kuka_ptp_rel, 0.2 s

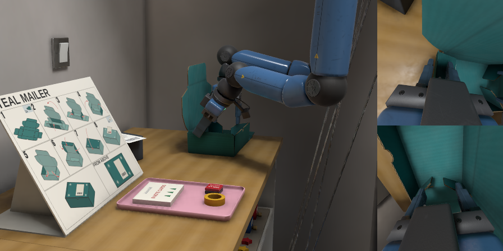R joints 3 -2 106 -1 -103 -93, 421 -233 78, 1 -1 -100, 100 -1 1, 71. L joints -39 -4 101 -14 -64 40, 462 -28 80, 56 -17 -81, -7 -98 16, 33. Torso joints 781. Camera 83 1412 401, 27 -94 -20, -96 -28 0

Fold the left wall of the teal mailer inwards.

R: PTP_REL {A1 -0.35, A2 0.22, A3 -0.39, A4 -0.12, A5 0.08, A6 0.32}
R: GRIP(71.6)
L: PTP_REL {A1 0.42, A2 0.01, A3 -0.26, A4 0.35, A5 0.34, A6 -0.36}
L: GRIP(44.7)
